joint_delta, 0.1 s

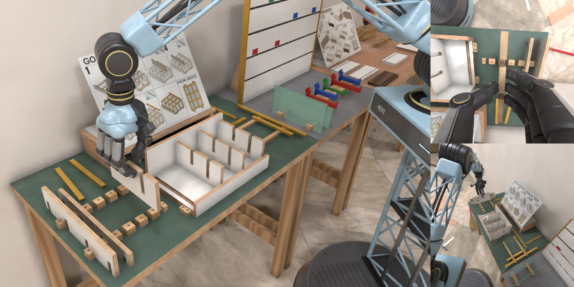R joints 10 52 18 75 -18 56 -26, 872 7 203, 0 -2 -100, 79 62 -1, 6, tips 0 -17 176, 30 13 178, 0 13 178, -30 13 178. Torso joints 587. Base. Camera 794 799 768, -15 -82 -55, -99 15 3

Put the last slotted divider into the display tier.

R515447496605500457507494t500519492i500490496m500491496r500491496
